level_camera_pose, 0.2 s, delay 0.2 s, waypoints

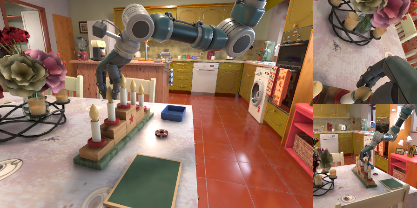R -143 125 494, 0 100 -2, -82 1 58, 17, tips 15 27 124, 24 59 126, 6 60 125, -10 43 56, -22 42 51. Base. Camera 297, 1 30 95, 100 -2 0
R464531373500600498418501558017t500500500i500500500m500500500r500500500l500500500 B500500500

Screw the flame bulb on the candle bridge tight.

R464531373500600499491501600003t503515496i498491497m500494497l501500500 B500500501
